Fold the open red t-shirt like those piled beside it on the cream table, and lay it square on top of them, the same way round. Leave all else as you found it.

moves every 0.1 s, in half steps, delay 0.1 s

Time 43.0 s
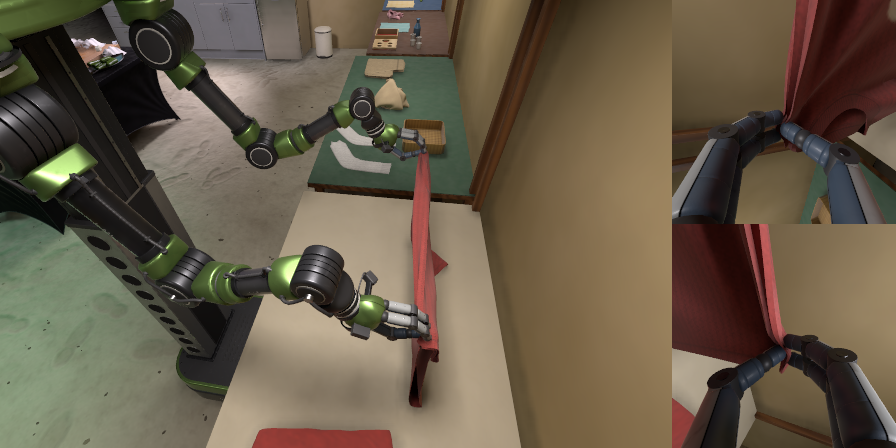C546 R529645315592536484536407494000t500493642i512508645m488509646e409643348 L556645461592536484464593506000t500505641i512491645m488491646e431643471

R432544514503500510500 L432544512503500508500
R432546512503500510500 L434546512501500510500
R434548512503500508500 L434550512501500510500
R436550512501500508500 L436550512501500510500
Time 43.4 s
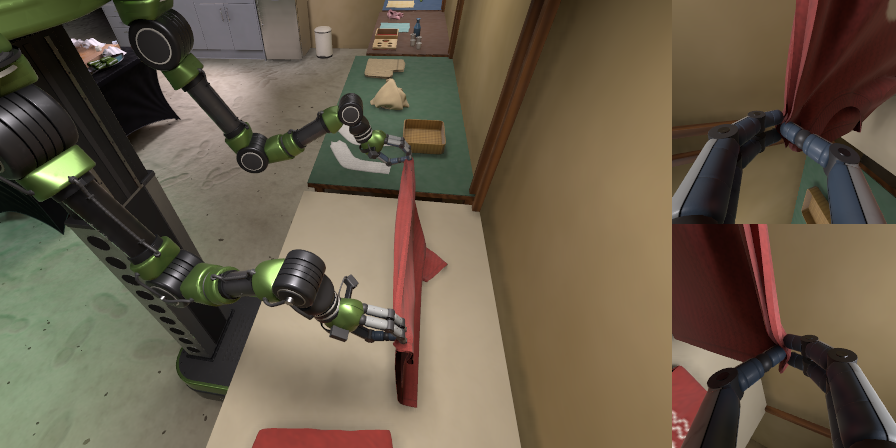C546 R519652317590541484540409493000t500493642i512508645m488509646e401647351 L546652463590541484460591507000t500505641i512491645m488491646e423647471

R436552512501500510500 L436552512503500510500
R436550512501500510500 L436550512503500510500
R436552510503500510500 L436552512503500510500
R438550511503500510500 L436552512501500510500
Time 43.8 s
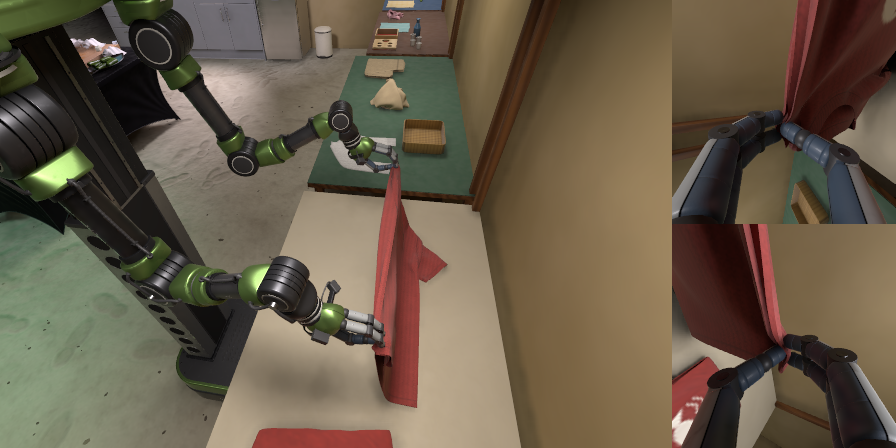C546 R509660319588546484545411492000t500493642i512508645m488509646e393651353 L536660465588546484455589508000t500505641i512491645m488491646e414650472

R438552511503500510500 L438552513501500510500
R438552513503500510500 L440550511501500510500
R438552513503500512500 L440552511503500512500
R440552511503500512500 L440552511503500512500
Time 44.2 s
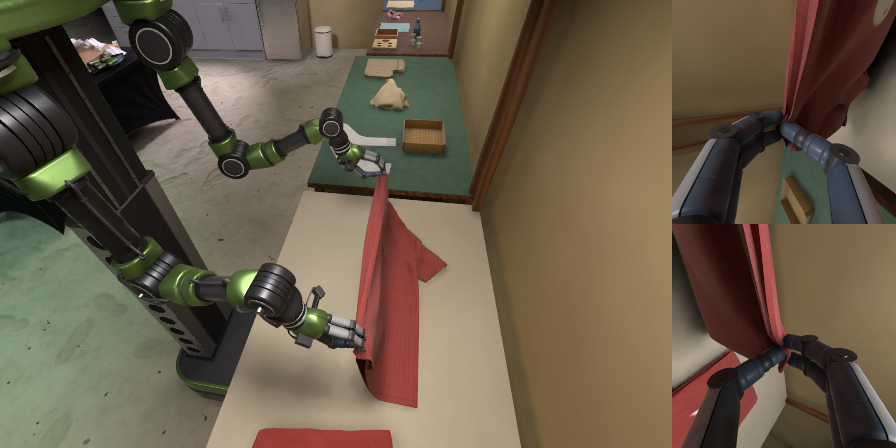C546 R500668320585551485550414491000t500493642i512508645m488509646e385653356 L526668467585551485450586509000t500505641i512491645m488491646e406653472

R440552511503500512500 L440552511503500512500
R440552511503500512500 L440552511503500512500
R440552511502500514500 L440552511502500514500
R440552511502500514500 L440552511502500514500
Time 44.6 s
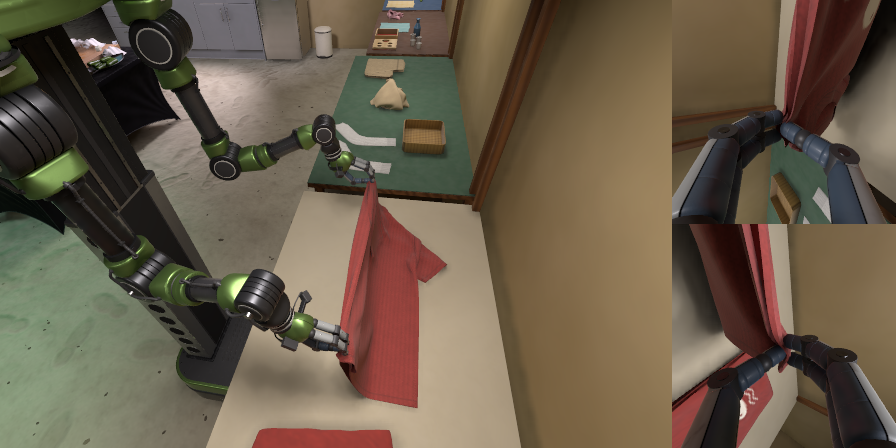C546 R491677322582556486555417490000t500493642i512507645m488509646e378654359 L517677468581556485445583510000t500505641i512491645m488491646e398654472

R440552511502500514500 L440552513502500514500
R440554511502500514500 L440552513503500512500
R440552511503500512500 L442552513503500512500
R442554511503500512500 L442554511505500513500
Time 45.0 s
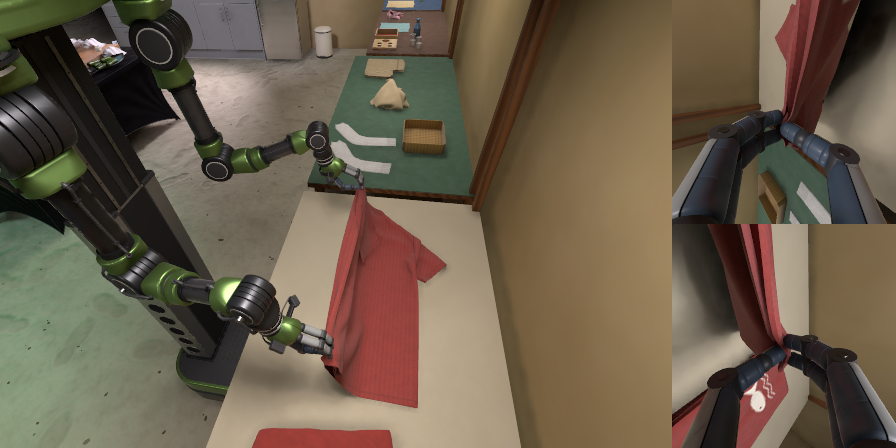C546 R482685323577562487561422489000t500493642i512507645m488509646e371655361 L508685470577562486439578511000t500505641i512491645m488491646e392655472

R442552511503500512500 L442554511504500515500
R442554511502500514500 L440554511502500514500
R440554511502500514500 L442552511502500514500
R440554511502500514500 L440554511503500512500
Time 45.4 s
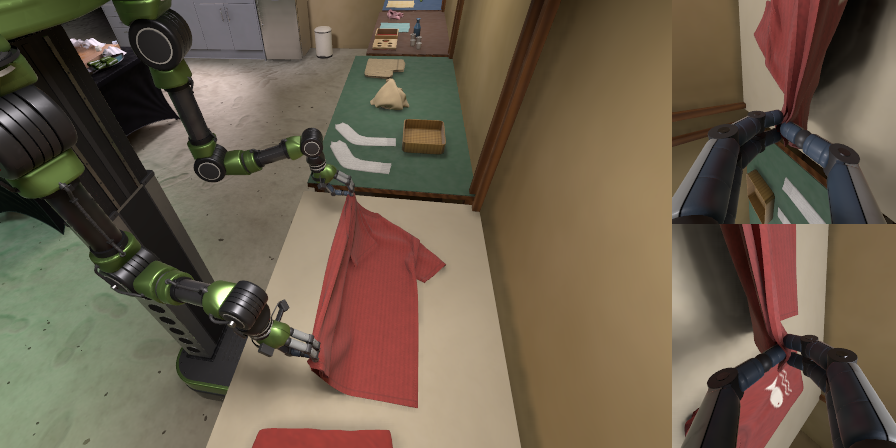C546 R473694325573568487567426488000t500493642i512507645m488509646e366655363 L500694471572568487433573512000t500505641i512491645m488491646e386655472

R440552511503500512500 L442552511503500512500
R442552511503500512500 L440554511502500514500
R442552511502500514500 L442554511502500514500
R442554511502500514500 L440554511502500514500
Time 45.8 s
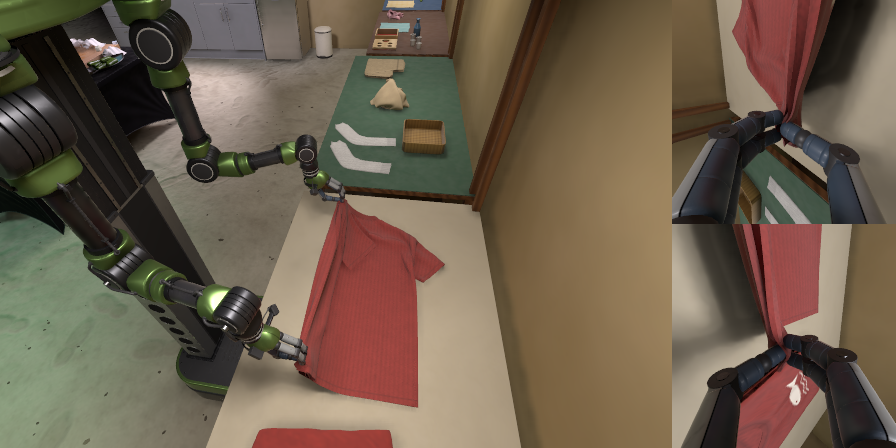C546 R464702327568573488572431487000t500493642i512507645m488509646e360655366 L491702473568573488428569513000t500505641i512491645m488492646e380655471

R442554511502500514500 L442554511503500512500
R440554511501500512500 L442554511503500512500
R442554509501500512500 L442554511503500512500
R440554511501500512500 L442554511503500512500
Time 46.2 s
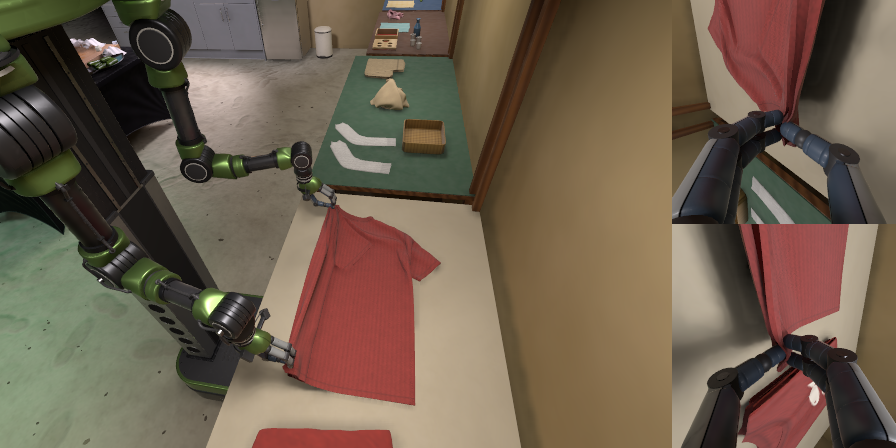C546 R456711328562578489577437486000t500493642i512507645m488509646e356654368 L482711475562578489424563514000t500505641i512491645m488492646e375654471

R442554511503502512500 L440554511503500512500
R442552511503502510500 L444552511503500510500
R446548510503500508500 L446548510503500508500
R453544508501500508500 L453544508501498508500
